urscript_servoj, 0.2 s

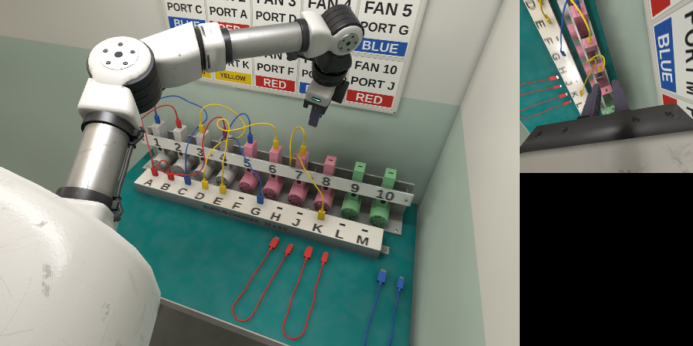R joints -26 114 95 78 84 89 41, 862 -102 273, 25 18 -95, 97 -5 25, 21. Torso joints 645. Base. Camera 186 -261 691, 69 31 -65, 40 -92 -1
servoj([-0.4596, 1.9832, 1.6535, 1.3551, 1.4618, 1.5601, 0.7165])
rq_move(207)
set_torso([0.645])
set_base([0.000, 0.000, 0.0000])

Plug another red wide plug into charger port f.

servoj([-0.6774, 1.8867, 1.4092, 1.6405, 1.4947, 1.5267, 0.5258])
rq_move(195)
set_base([0.000, 0.000, -0.0003])
